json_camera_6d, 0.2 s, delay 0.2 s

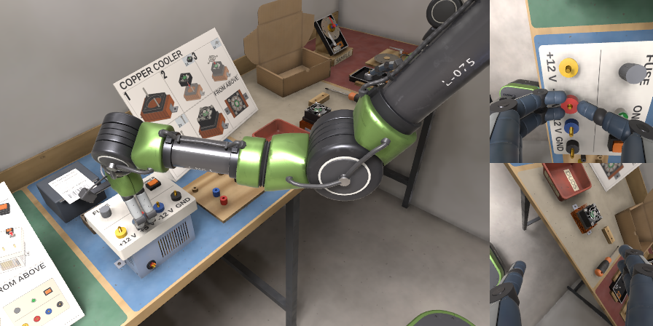R 376 -180 1029, -39 41 83, -25 -91 33, 126, tips 0 -75 146, 12 74 147, -12 74 147. L -217 113 804, 10 79 61, -61 -43 67, 13, tips 0 16 129, 12 -14 131, -12 -15 131. Base. Camera 703, -7 -78 -63
{"right": {"position": [0.376, -0.180, 1.029], "rotation": [-0.888, 0.073, -0.454, -0.246, -0.910, 0.334], "gripper": 0.126, "thumb": [0.000, -0.075, 0.146], "index": [0.012, 0.074, 0.147], "middle": [-0.012, 0.074, 0.147]}, "left": {"position": [-0.217, 0.113, 0.804], "rotation": [-0.788, 0.436, -0.434, -0.607, -0.432, 0.667], "gripper": 0.013, "thumb": [0.000, 0.016, 0.129], "index": [0.012, -0.014, 0.131], "middle": [-0.012, -0.015, 0.131]}, "base": [0.000, 0.000, 0.000]}

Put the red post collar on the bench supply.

{"right": {"position": [0.376, -0.180, 1.028], "rotation": [-0.888, 0.074, -0.453, -0.246, -0.910, 0.334], "gripper": 0.126, "thumb": [0.000, -0.075, 0.146], "index": [0.012, 0.074, 0.147], "middle": [-0.012, 0.074, 0.147]}, "left": {"position": [-0.216, 0.119, 0.808], "rotation": [-0.788, 0.436, -0.435, -0.607, -0.432, 0.667], "gripper": 0.000, "thumb": [0.000, 0.012, 0.128], "index": [0.012, -0.011, 0.129], "middle": [-0.012, -0.010, 0.129]}, "base": [0.000, 0.000, 0.000]}
